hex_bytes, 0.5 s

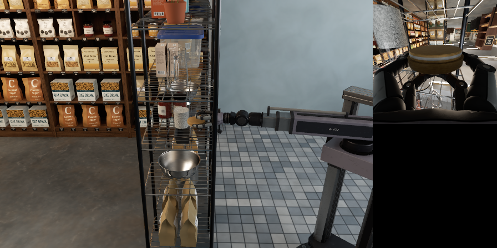R 46 731 1600, -97 9 22, -22 0 -97, 91, tips 18 -52 146, 18 55 146, -18 5 139, -18 -5 139. Camera 867, -1 43 90, 100 1 0

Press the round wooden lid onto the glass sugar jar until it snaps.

5BD8017C3800800800655800800800800800800800800800800800800
